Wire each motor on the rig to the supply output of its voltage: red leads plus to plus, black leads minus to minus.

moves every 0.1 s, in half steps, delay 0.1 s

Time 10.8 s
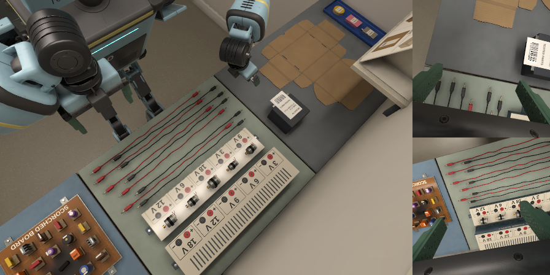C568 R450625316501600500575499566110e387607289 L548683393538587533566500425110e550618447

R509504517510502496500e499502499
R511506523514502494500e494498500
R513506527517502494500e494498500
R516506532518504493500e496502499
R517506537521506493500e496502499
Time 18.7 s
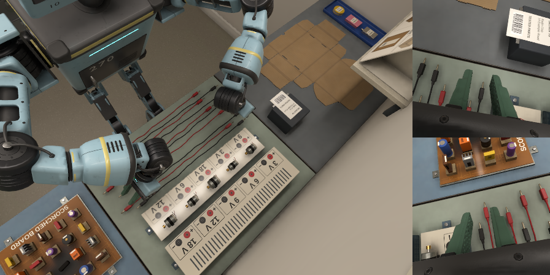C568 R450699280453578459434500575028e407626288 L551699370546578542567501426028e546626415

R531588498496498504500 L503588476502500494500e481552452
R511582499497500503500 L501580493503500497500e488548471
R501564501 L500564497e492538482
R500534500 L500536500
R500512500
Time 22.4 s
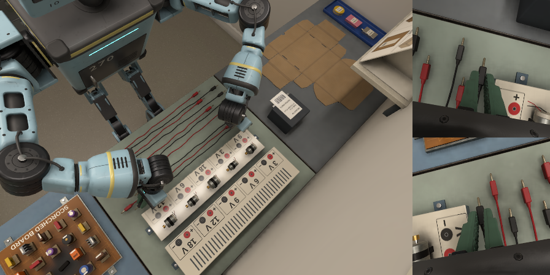C568 R458717278466589469434501575010e405637286 L549717360535589531567499426010e546636413

R493470481525504472500 L484470470473494527500
R494468479522506472500 L482468466473494527500
R497468479522508472500 L481468464475494526500
R499466477522510472500 L479466463475490526500
R499466477522512472500 L479464460475488526500
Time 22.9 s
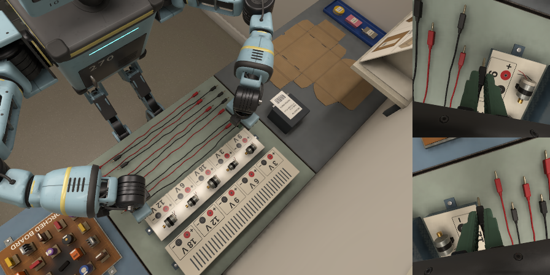C568 R457708272490599491438501578010e386636281 L544709351510599509570499429010e550635422

R499464477521514473500 L477462456475486523500
R500462479518516473500 L476462455474484520500e504500511
R503462479517520472500e456498501 L476462452474480520500e502496507
R503464479515522474500 L474460448476478519500
R507464483513522474500 L471460439475478516500
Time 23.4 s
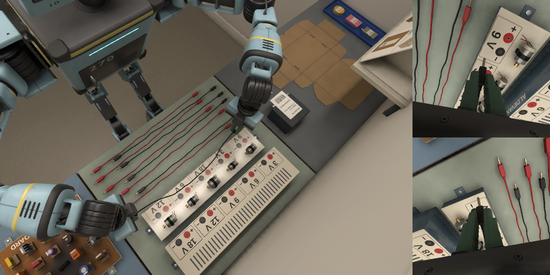C568 R456697266519598510450501587010e372637281 L537698339487598482580500440010e551635425

R509472490513524474500 L469466433475476516500
R512476495511526475500 L467466423475474513500
R515480498508528475500 L466466414477472511500e488494463
R519482503507528477500 L464468407478472510500e481488452
R520486507506528478500 L464470404478470507500
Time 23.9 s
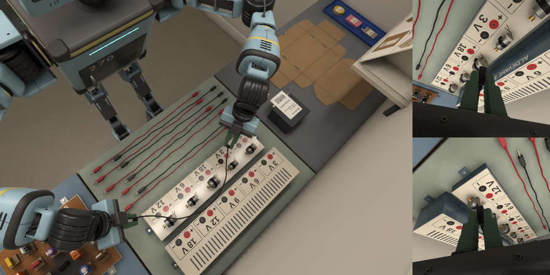C568 R459689263545589512472501596010e362638282 L529688319482589458592500460010e549636420

R522490509503530479500 L464472402479470506500
R522496511502530480500 L463476400480470504500
R523496513500528482500 L464478399482472503500e456488426
R523496513499528483500 L464478399483472501500e449488425
R523500513499530483500e493494502 L467480399482470500500e441492424
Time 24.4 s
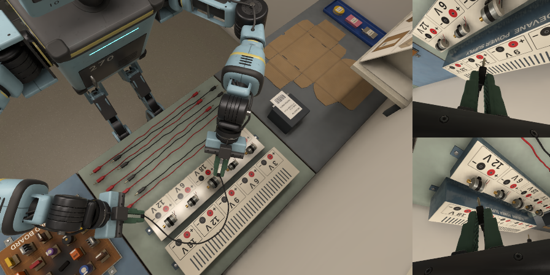C568 R465687265562578500499501600010e356640283 L519681293491579439599500487010e540633402

R523508513499530483500 L467488399482470500500e433498422
R523524513499528483500 L468504403483470498500
R519550512498526485500 L473528415484472497500
R513574506498520490500 L484556449490480496500
R506590502498512496500 L495578482496488499500
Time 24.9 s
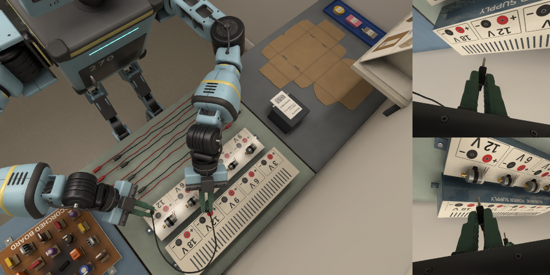C568 R471691268571569483523500597010e356642283 L510679269507569428599501511010e522635382

R501582501499506499500 L503576497e490536491
R500564500500504500500 L504560501500496500500
R499534499 L500530503
R499512499 L499512501
hold
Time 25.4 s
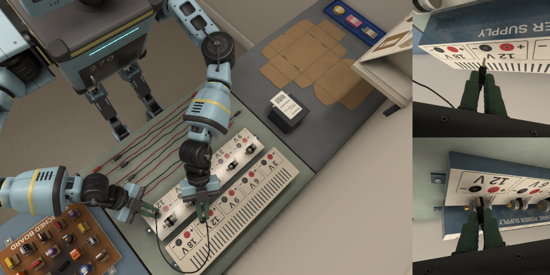C568 R472711269571567477531500595010e359652283 L509696265514566427598501520010e518643379

hold
hold
hold
hold
hold
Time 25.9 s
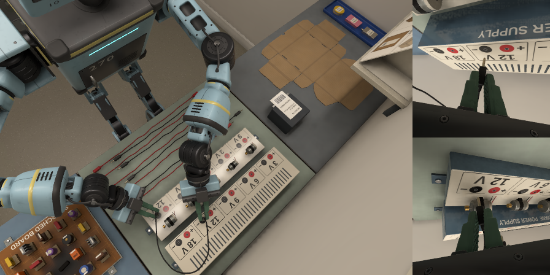C568 R472711269571567477531500595010e359652283 L509696265514567427598500520010e518643379

hold
R500506500 L500508500
R500516497 L500520497
R500526497 L498528496
R501528499 L499528499
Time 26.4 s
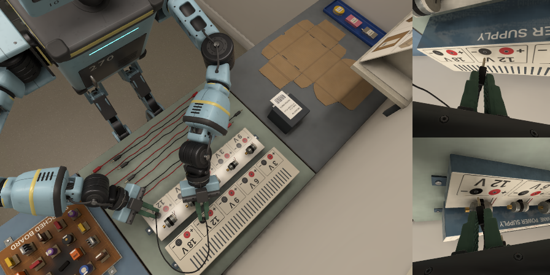C568 R472712268571567477531500595010e359653283 L509698264514567427598500520010e518645378

R500526500 L500528500
R500528500 L501532501
R500532500 L500526500
R500530500 L500526500
R500532500 L501532498
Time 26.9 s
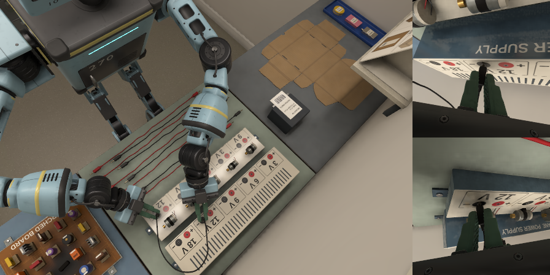C568 R472717268571566476531501595010e360657283 L509703264515566426598500520010e517648378

R500532500 L500530500
R500534500 L500532500
hold
hold
R500532500 L501532498507500501500
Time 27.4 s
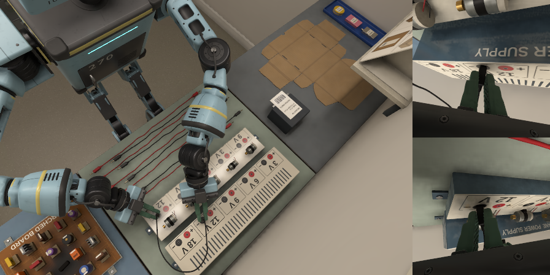C568 R472718268573564475531501595010e360658283 L509704264515564425598500520010e517650378

hold
hold
R500514500 L501512499
R500500500 L501496499
R500498500 L500494500
L501492501
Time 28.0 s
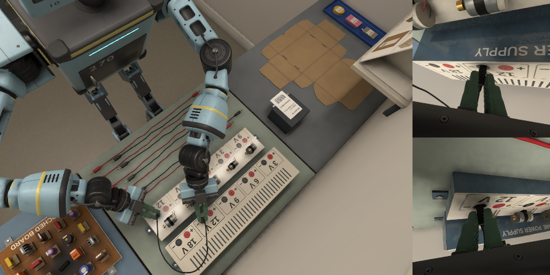C568 R472718268571566476531500595010e360657283 L509704264515566426598500519010e517649378

hold
R499496501
hold
R499498501500500500510 L501494501499500499510
R499500501500500500509 L501496501499500499509
R499504501 L499502501
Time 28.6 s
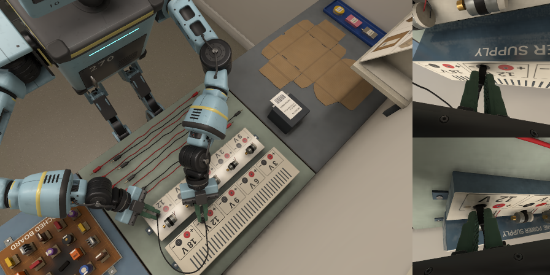C568 R472718268571567477531500595010e360657283 L509704264514567427598500519010e517648378

hold
hold
hold
hold
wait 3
R489492504499498504500 L497482521503502500500
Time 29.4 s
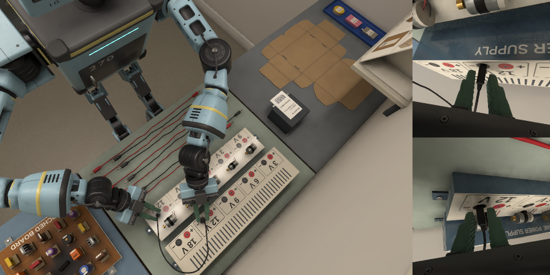C568 R472718268571567477531500595019e360657283 L509704264515567427598500519019e517649378

R478480507498496509500 L491462543508504499500
R468468509498494511500 L490442563511506496500e548438537
R463466512497492516500 L486436576515508495500e545426540
R461466511496488523500 L497440585522512493500e544428547
R464470511495486530500 L504452589529514491500
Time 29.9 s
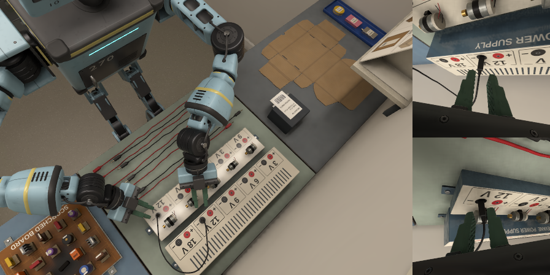C568 R467713270567571478528504596019e356651283 L507695274514571430599497516019e526637385

R469476508493484532500 L514466587533516489500
R475480507494482534500 L519478581535518491500
R478484504494482534500 L522486575535518491500
R480484504494484534500e529466494 L524492572533518489500
R480486504494484534500 L527496569533518489500
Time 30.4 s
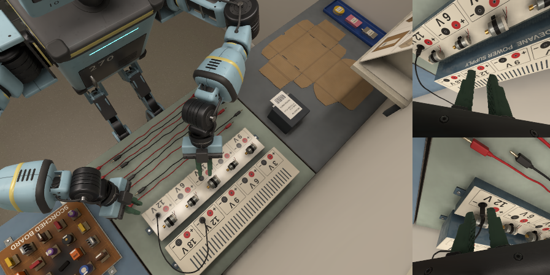C568 R458706272548586482511515598019e357642282 L510684297512586450599486500019e534625395

R483486504492484533500 L528498568533516489500
R485490502492484533500 L528500565533516489500e502478515
R486492504494484534500 L527504564533518489500
R486492504494484534500 L528504562533518489500
R487490502492482533500 L528506562533516489500
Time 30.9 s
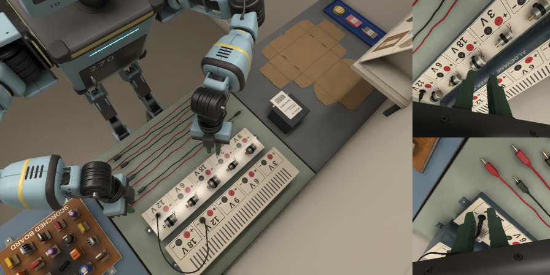C568 R453703274519596481488521597019e367635281 L517684317516596478595479476019e536620401

R487494502492482533500 L528512559533516489500
R487498502494484534500e551476502 L526516558533516489500
R487502502494484534500 L526520558533516489500
R489504504492484533500 L526524558533516489500
R489510504492484533500 L526532558533518489500e497500495
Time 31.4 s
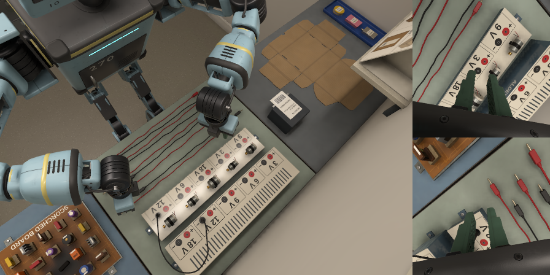C568 R450701274495597476468521593019e380630281 L524686331524597502588479457019e537619402

R490512502492484533500 L525534554532518488500e497502495
R490518502494484534500 L523544552532516488500
R489526504494482534500 L522558551533516489500
R492530503492482533500 L523566550533516489500
R492540503492484533500 L521574548532516488500
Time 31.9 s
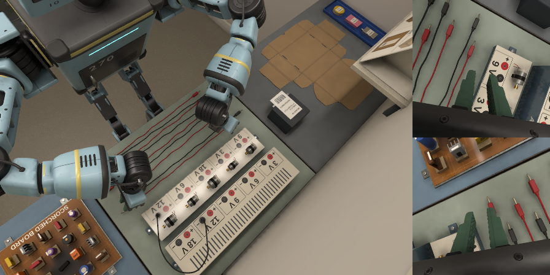C568 R447705275470590468449513585019e394630283 L531696346536590526578487439019e536622400

R492548503493484532500 L521582545531516490500e490544472
R493552502493484529500 L520586541529516491500
R493554502496490520500 L512576526519512493500
R497550500498496509500 L505560512508504497500
R500530500 L500534503
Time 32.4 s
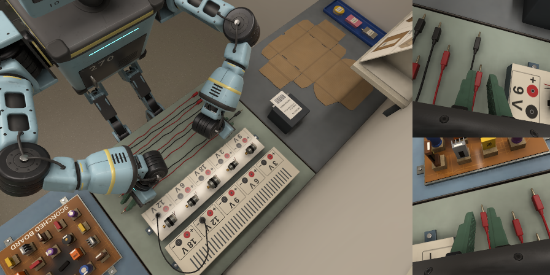C568 R445719276450575456434501575019e407638286 L537719358549575544567500426019e534635394

L499512501500500500500
R500502500500500500500 L500500500
hold
R500502500
R500514500e506504502 L503504497
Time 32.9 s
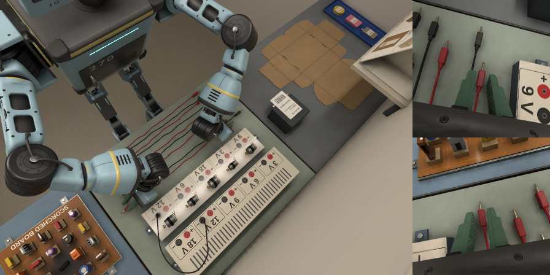C568 R445723276450574456434500575019e409641287 L537723359550574545567500425019e534638393

R500528500e512512505 L503508497500502500500
R500528500 L503514497
R501518499 L501514499
R500510500 L501510499
L503502497
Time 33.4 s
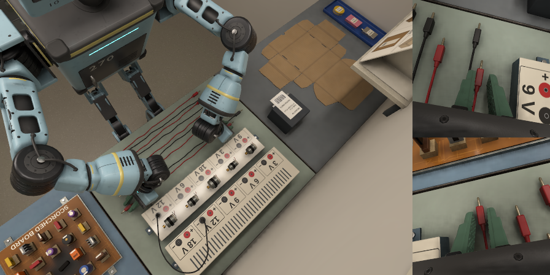C568 R445728276450574456434500575018e410643288 L538726358550574544566500425019e533640392

L505500494
L507500493
hold
L501502496
L500508497
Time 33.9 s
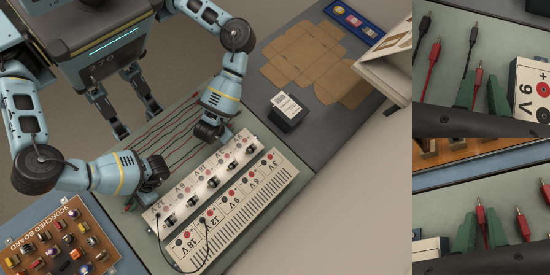C568 R445728276450574455434501575018e410644288 L539726357550574544566500425019e533640392

L500512500
L500510500
hold
hold
R500504500503500500481 L500502500500500500481
